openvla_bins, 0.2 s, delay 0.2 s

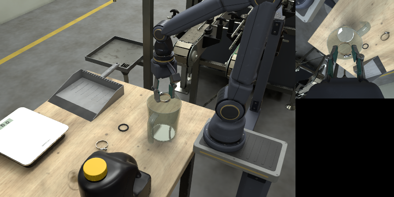R 55 -11 1014, 5 81 58, -93 25 -27, 40. Camera 782, 0 -80 -60

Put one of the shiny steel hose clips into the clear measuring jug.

129 152 146 128 128 128 81
